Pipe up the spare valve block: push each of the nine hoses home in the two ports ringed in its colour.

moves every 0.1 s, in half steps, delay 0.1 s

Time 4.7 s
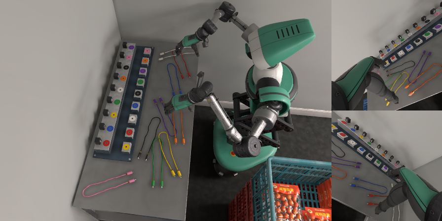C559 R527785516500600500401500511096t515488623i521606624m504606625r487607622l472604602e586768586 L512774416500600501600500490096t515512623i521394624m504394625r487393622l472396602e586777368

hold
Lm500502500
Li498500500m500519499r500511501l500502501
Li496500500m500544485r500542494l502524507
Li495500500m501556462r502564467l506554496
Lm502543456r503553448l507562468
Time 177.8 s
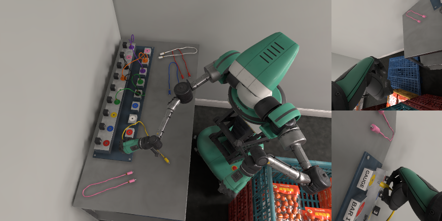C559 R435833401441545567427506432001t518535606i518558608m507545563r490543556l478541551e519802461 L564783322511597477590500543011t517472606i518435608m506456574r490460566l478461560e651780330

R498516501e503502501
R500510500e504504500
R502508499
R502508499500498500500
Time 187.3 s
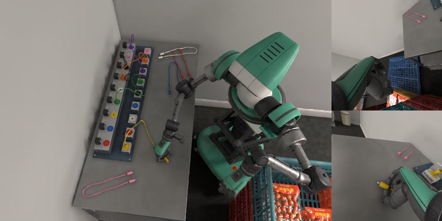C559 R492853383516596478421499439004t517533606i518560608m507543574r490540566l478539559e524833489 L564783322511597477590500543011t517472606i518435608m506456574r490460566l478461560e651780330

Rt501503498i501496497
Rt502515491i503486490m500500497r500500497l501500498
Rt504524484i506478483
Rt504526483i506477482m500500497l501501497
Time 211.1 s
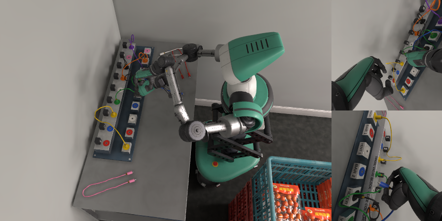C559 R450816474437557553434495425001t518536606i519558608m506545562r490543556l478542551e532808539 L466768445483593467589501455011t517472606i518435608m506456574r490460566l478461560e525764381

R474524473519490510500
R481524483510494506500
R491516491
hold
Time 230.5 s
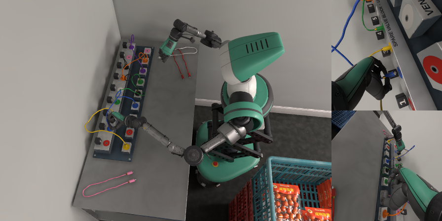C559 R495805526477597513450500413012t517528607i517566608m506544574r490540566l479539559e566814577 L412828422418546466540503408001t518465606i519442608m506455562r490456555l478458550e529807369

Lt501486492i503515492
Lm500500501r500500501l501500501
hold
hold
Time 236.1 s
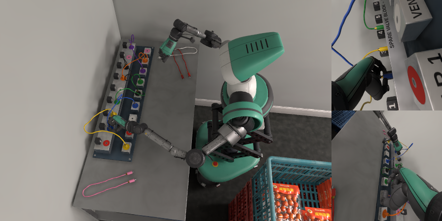C559 R495805526477597513450500413012t517528607i517566608m506544574r490540566l479539559e566815576 L411834422415545473539520410000t511463605i519442608m506455563r490457556l478458551e532815369

Re475536468
R500500500e471540461
Re472536458
Re481524469
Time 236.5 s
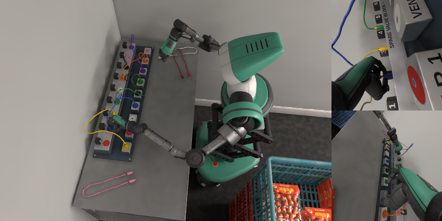C559 R495805526477597512450499413012t517528607i517566608m506544574r490540566l479539559e561822568 L411834422415545473539520410000t512463605i518442608m506455563r490457556l478458551e532815369

hold
hold
hold
Lt509477484i505524482m500500501r500500501l501500501
Lt507490495i502511493m500501505r500501504l501501503
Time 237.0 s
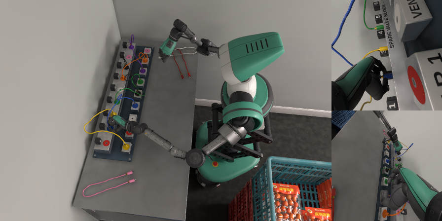C559 R495805526478597513450500413012t517528607i517566608m506544574r490540566l479539559e560823567 L411834422415545473539520410000t512463605i519442608m506455563r490457556l478458551e532815369

Lt506504501i499496499m500502508r500502508l501502507
Lt506508503i499492500m500500506r500502505l501502505
Lt506509502i499492500m500500504
Lt503507500i499493500m500500502r500500503l500500502
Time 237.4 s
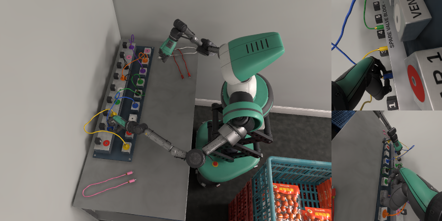C559 R495805526477597513450500413012t517528607i517566608m506544574r490540566l479539559e560823567 L411834421415545473539520410012t518472608i518434608m506456571r490459562l479461556e532815369

Lt501502499i500498500m500500504r500500504
Lt499499499i500501500r500500504
Lr500500505l501500502
L501500502
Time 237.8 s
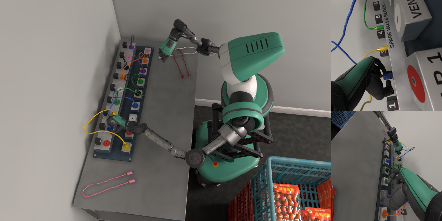C559 R495805526477597513450500413012t517528607i517566608m506544574r490540566l479539559e560823567 L411834422415545473539520410012t518472607i517434608m506456574r490460566l478460558e532815369

R498500513500506500500e510494513 L519490505r500500503
R495502528499514498500e523484529 L544476514
R493502533499524498500e533474539 L568466520501500497500r500500499
R493502529496532497500e534472536 L586464523501500493500r500500498
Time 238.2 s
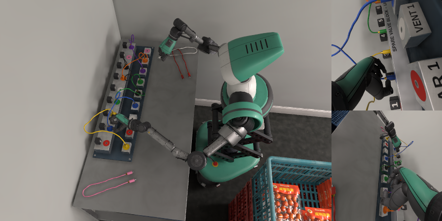C559 R494805531480597514442500419012t517528607i517566608m506544574r490540566l479539559e564820572 L419830424415546473539520410012t517472607i517434608m506456574r490460569l479461560e536816365

R495504523496538497500 L594468521502502487500
R495506523496538497500 L596474520503502480500r500500498
R493508524496538497500 L595478518504502477500e519472464
R492508527496538497500 L597478517504502475500e518470467
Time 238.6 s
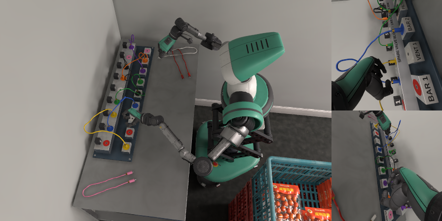C559 R493807536486598516422499438012t517528607i517566608m506544574r490540566l479539559e568818575 L440824429421555475540517410012t517472607i517434608m506456574r490460567l479461560e541812357

R491508530496538497500 L599480514504502475500e520474470
R492510532496538497500 L599480509504502475500e521474472
R494512531496538497500 L598484499504502475500
R494514531496538497500 L596484488504502475500
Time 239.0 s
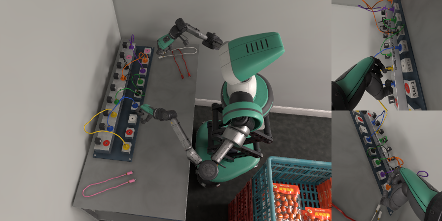C559 R492809543493599516407499462012t517528607i517566608m506544574r490540566l479539559e570818577 L461821431431569478541513410012t517472607i517434608m506456574r490460566l479461560e546807350

R492514532497538499500 L591486470503502473500
R492516532497538499500 L583484452503502473500
R492518532496538500500 L567480431504504475500
R492520532496538500500 L548474417504504475500
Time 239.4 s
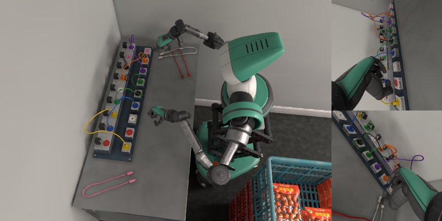C559 R490813551498599513400499494012t517528607i517566608m506544574r490540566l479539559e572819577 L480817420445582482540507409012t517472607i517434608m506456574r490460566l479461560e559797340

R492522532496538500500 L530464410505504472500
R492522532496538500500 L516454409506504474500
R493524533496538500500 L506442412504504475500
R492526532496538500500 L499432416504504475500
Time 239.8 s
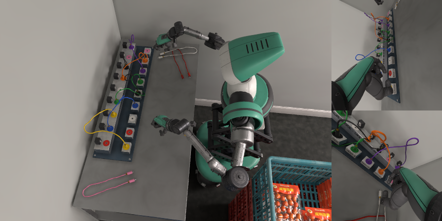C559 R489818557501600509402499518012t517528607i517566608m506544574r490540566l479539559e574820577 L484809404459590486539504408012t517472607i517434608m506456574r490460566l479461560e572788335

R492528532496536500500 L496426422505504477500
R493530529497536502500 L494422428505504477500
R495530528497538502500 L494422435503502480500
R494530526497538502500 L492426440501502486500
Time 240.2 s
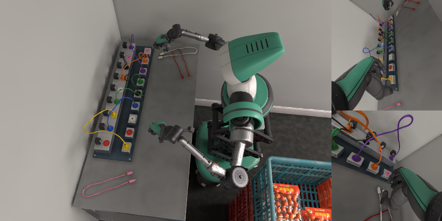C559 R487825564502600505412500548012t517528607i517566608m506544574r490540566l479539559e575822577 L484791387474596491536501407012t517472607i517434608m506456574r490460566l479461560e567788336

R494532526497538502500 L494436453
R495532523497538504500 L497452465
R496534523497538504500 L498470480e487492505
R497536520497538502500 Le498494501
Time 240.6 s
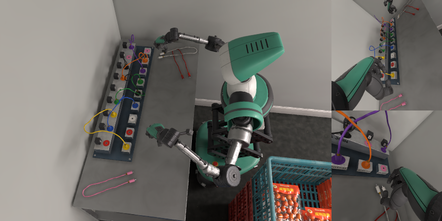C559 R486831568501600502427500568012t517528607i517566608m506544574r490540566l479539559e574825575 L484783381476597491536501407012t517472607i517434608m506456574r490460566l479461560e561788338

R497544520497534502500
R497554520499530503500
R497556515499520503500
R498548508
